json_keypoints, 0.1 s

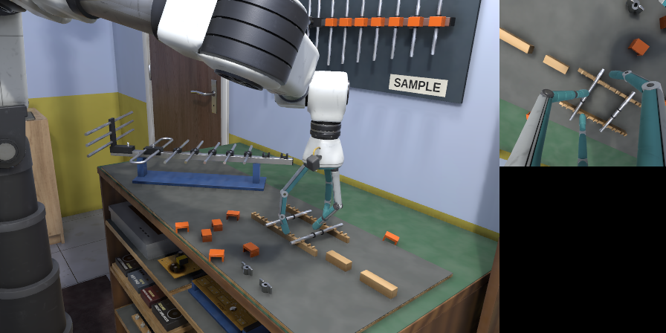R 518 -375 54, 0 0 -100, 3 100 0, 82, tips 0 8 193, 58 34 199, -58 33 200. Base. Camera -85 -903 453, 59 75 -32, 79 -61 2
{"arm": {"points": [518.9, -374.6, 173.7, 517.0, -426.3, 53.9, 519.8, -323.8, 53.5], "thumb": [0.0, 8.4, 193.5], "index": [58.2, 33.5, 199.2], "middle": [-58.5, 33.4, 199.7]}, "base": [0.0, 0.0, 0.000]}

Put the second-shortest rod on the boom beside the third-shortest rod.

{"arm": {"points": [515.5, -375.9, 157.8, 513.6, -427.6, 38.0, 516.3, -325.1, 37.6], "index": [58.5, 33.7, 199.1], "middle": [-57.8, 32.9, 199.0]}}
